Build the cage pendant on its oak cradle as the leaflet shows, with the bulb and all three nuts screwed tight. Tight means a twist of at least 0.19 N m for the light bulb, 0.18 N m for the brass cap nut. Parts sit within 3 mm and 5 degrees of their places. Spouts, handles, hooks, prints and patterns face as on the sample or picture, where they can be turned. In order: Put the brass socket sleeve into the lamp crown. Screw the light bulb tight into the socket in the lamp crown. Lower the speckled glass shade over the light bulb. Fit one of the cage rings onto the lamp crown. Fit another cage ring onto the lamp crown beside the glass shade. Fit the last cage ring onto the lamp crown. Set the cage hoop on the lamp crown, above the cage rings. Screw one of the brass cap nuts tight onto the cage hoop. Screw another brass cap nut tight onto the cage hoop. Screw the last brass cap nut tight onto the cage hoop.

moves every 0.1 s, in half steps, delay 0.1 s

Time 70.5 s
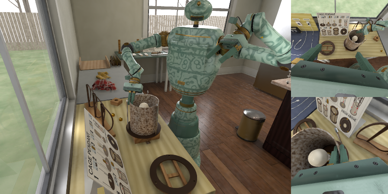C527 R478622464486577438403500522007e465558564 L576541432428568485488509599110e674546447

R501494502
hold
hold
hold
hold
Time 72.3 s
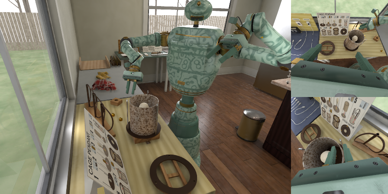C527 R478603464486577438403500523024e463548566 L576541432428568485488509599110e674546447

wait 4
R500500500
R498500501
hold
hold
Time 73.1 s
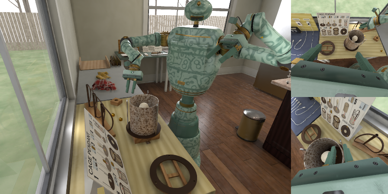C527 R478602464486577438403500523024e463548566 L576541432428568485488509599110e674546447

hold
B502500503
B506498509
B512497518
B517496526
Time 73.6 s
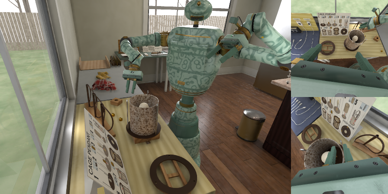C527 R478602462486577438402500522024e462548564 L577541431428568484487509599110e675546448

B521495533
B524494538
B526494540
B527495540
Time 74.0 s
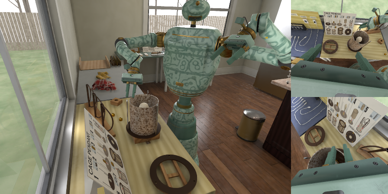C527 R480602447492577437401500513024e455548547 L581541425430568477478509597110e677546451

B526495539
B524495536
B520495531
B515496524
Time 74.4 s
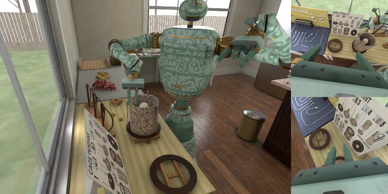C527 R485602428499577437400500501024e449548525 L588541418433568470467509594110e680546454

B510497516
hold
hold
hold
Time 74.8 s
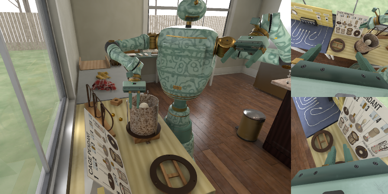C527 R488602420502577437400500496024e447548515 L591541415434568466462509592110e682546456

hold
hold
hold
hold
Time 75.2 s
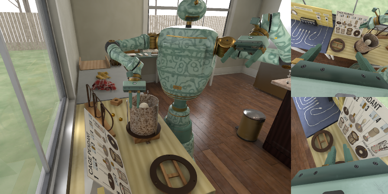C527 R488602421502577437400500496024e447548515 L591541416434568466462509592110e682546456

hold
E494500
E473500
E442499
E407499
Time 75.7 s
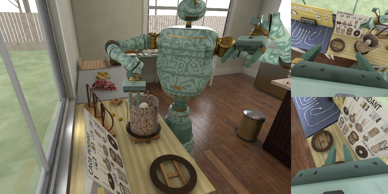C527 R488602421502577437400500496024e447548515 L591541416434568466462509592110e682546456

E379498
E361498
E358498
E369499
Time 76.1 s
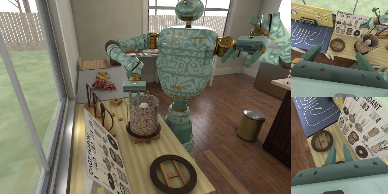C527 R488602421502577437400500496024e447548515 L591541416434568466462509592110e682546456

E395499
E431499
hold
hold
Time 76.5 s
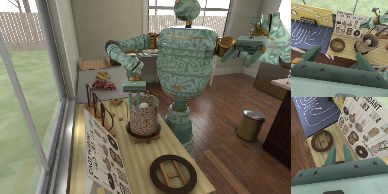C527 R488602421502577437400500496024e447548515 L591541416434568466462509592110e682546456

hold
hold
hold
hold
R488502509509510501507
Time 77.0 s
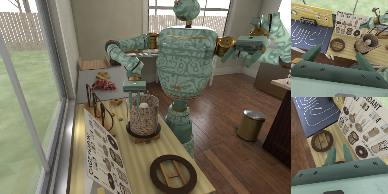C527 R488602421502577437400500496024e447548515 L591541416434568466462509592110e682546456

R474504519519522500500
R459504529523528497500
R448506536524528499500
R439506542525528497500
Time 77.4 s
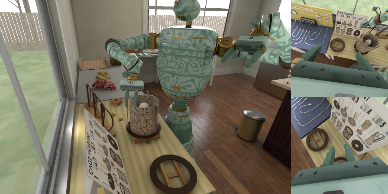C527 R481603425494585447401500512031e447545515 L591541415434568466462509592110e682546456

R435506545526530495500
R433506548525530494500
R433508548526530492500
R432510550524530491500
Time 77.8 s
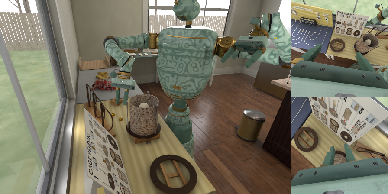C527 R468605435488593465405500532031e445542518 L591541416434568466462509592110e682546456

R433510548522530490500
R433510548523530489500
R435510549523530489500
R435512549522530488500
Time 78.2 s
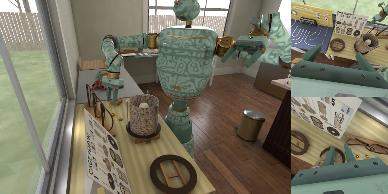C527 R451607446490599486416499555031e442541523 L591541416434568466462509592110e682546456

R436514547521530485500
R439516547519528484500
R442518544518528483500
R448522539518530483500
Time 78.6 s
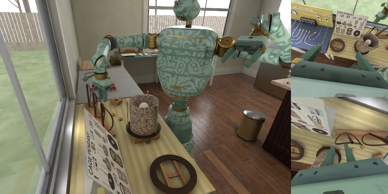C527 R440610455499600500428500569031e441542526 L591541416434568466462509592110e682546456

R455526536518530483500
R470528526514524485500
R482526515509518489500
R490518508505510491500
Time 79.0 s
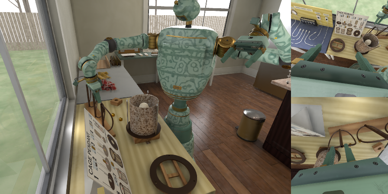C527 R432616461512599510443499582031e441545525 L591541416434568466462509592110e682546456

R495510504502506497500
R501504503501502498500
hold
hold
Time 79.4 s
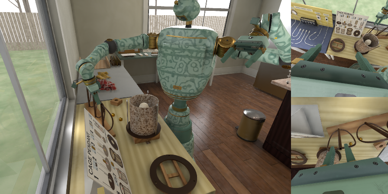C527 R431618462516598511446499584031e442547523 L591541416434568466462509592110e682546456

R502516501
R505534503
R509546505
R510550506
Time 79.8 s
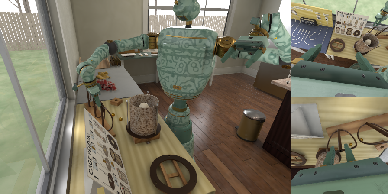C527 R431623463516598512446499584031e442549523 L591541416434568466462509592110e682546456

R510552506
R509552505
R507546504
R506536506
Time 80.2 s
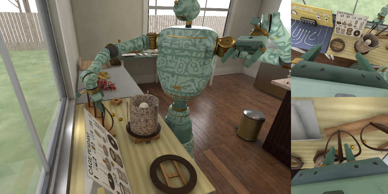C527 R433634464516598512446499584031e443554523 L591541416434568466462509592110e682546456

R504520505
hold
R500500500
R500498500500502500470
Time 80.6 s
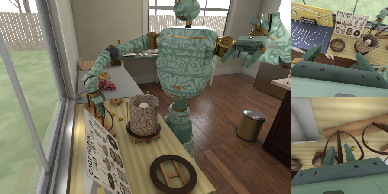C527 R434638464516598512446499584031e444557523 L591541416434568466462509592110e682546456

hold
hold
hold
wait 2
R500478500
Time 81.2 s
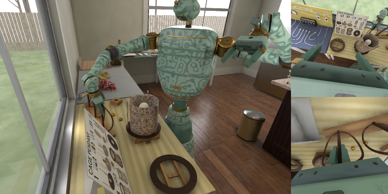C527 R434638464516598511447499585013e444557523 L591541416434568466462509592110e682546456

R500454500
R500426500
R502406501
R508392498500502500500
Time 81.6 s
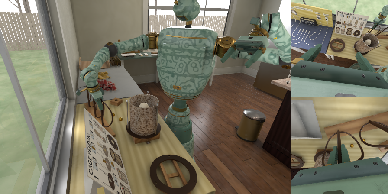C527 R434627464516598511447499584013e442553525 L591541415434568466462509592110e682546456

R517392496500504500500
R529394494500506500500
R539398493501508498500
R549402493501510498500
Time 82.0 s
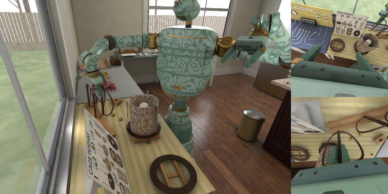C527 R438605463516598510449499586013e440542528 L591541415434568466462509592110e682546456

R556406490501510498500
R564410488501510498500
R569416486501510498500
R577424486501510498500
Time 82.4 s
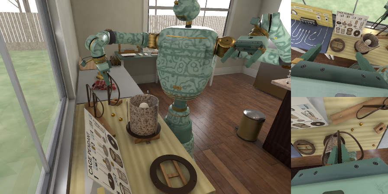C527 R450586460517598510456499590013e440533528 L591541416434568466462509592110e681546456

R579432485501512498500
R585442484499514497500
R585458484499514497500
R561484488501510498500e513492480
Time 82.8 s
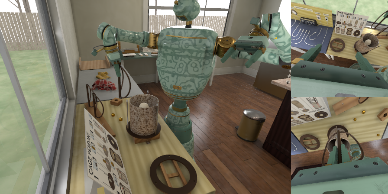C527 R467573457519598508465499594013e443527524 L591541416434568466462509592110e681546456

R534506495501508498500e506502487
R514512499e500508496
R504508500e499508497
R502502501e500502500
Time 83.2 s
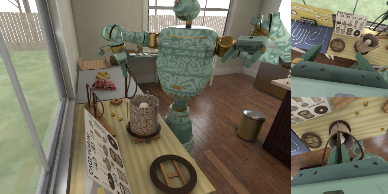C527 R474574455520598507469499595013e445527521 L591541416434568466462509592110e682546457

Re500500500
R502498501
hold
hold
hold
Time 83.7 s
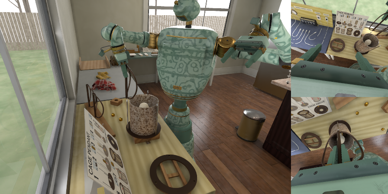C527 R474574455520598507469499595013e445527521 L591541416434568466462509592110e681546456

R501502503499502497500
R501506503499504497500
R501508503
R502508501
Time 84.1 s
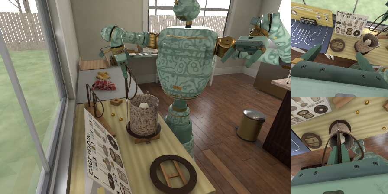C527 R474576455521598507471500596013e444528521 L591541416434568466462509592110e681546456

R502508501
R500506500
R499508502
R499508502
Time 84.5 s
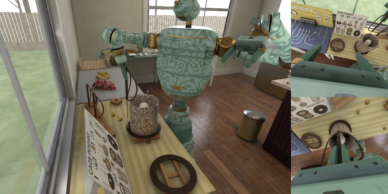C527 R474578455521598507471500596013e444530521 L591541415434568466462509592110e681546456

R502508501
R502506501
hold
hold
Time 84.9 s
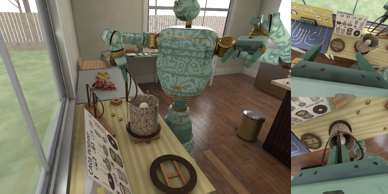C527 R474580455521598507471500596013e444531521 L591541415434568466462509592110e681546456

R500498500
hold
R502502501
R501520503
R501544503
R502566501499502497500
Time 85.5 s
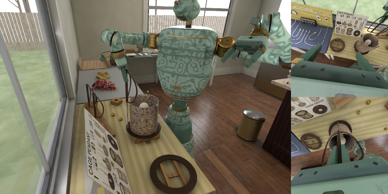C527 R474582455520598507471499596013e444532521 L591541416434568466462509592110e681546456

R500576500
R500580500
R502580501
R502582501
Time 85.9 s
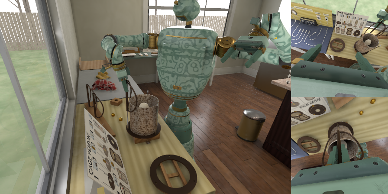C527 R474597455521597506472500596013e443540522 L591541416434568466462509592110e681546456

R502582501
R502582501
R502578501
R501568503
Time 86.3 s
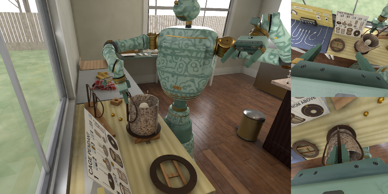C527 R474615456521597506472500596013e444550521 L591541416434568466462509592110e681546456

R501554503
R501536503
R502522501
R502510501
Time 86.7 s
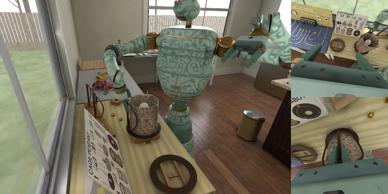C527 R474628456521597506472500596013e445556520 L591541416434568466462509592110e681546456

R502502501500498500510
R499502502501498498507
hold
R500498500
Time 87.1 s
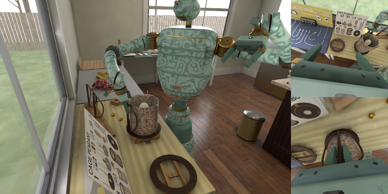C527 R475629456521597507471500596020e446557520 L591541416434568466462509592110e681546456

R500494500
R497480501
R494464499
R489450498
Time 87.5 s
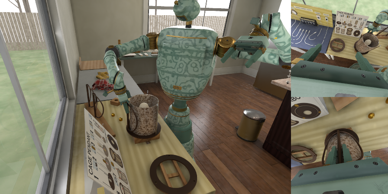C527 R474627456522597507471500596020e445555520 L591541416434568466462509592110e681546456

R488442497
R489448498
R492458498
R496478500
